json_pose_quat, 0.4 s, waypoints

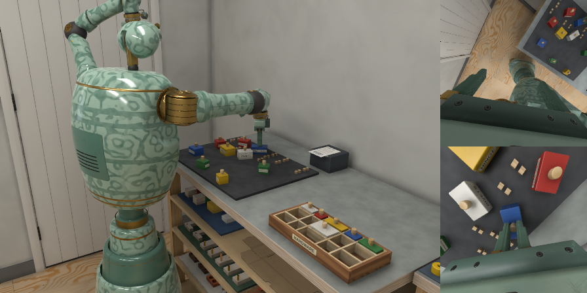R 623 -171 63, 1 -1 -100, 84 53 1, 14. L 287 240 485, 10 0 -100, 0 -100 0, 110. Base. Camera -824 -1138 680, 72 60 -34, 64 -77 -1
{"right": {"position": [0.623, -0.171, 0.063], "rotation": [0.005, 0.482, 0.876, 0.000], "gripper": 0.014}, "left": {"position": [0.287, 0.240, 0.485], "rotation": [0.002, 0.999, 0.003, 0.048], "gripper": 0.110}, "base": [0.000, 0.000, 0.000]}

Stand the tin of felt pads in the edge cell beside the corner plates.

{"right": {"position": [0.623, -0.171, 0.093], "rotation": [0.004, 0.485, 0.874, -0.005], "gripper": 0.000}, "left": {"position": [0.287, 0.240, 0.486]}}
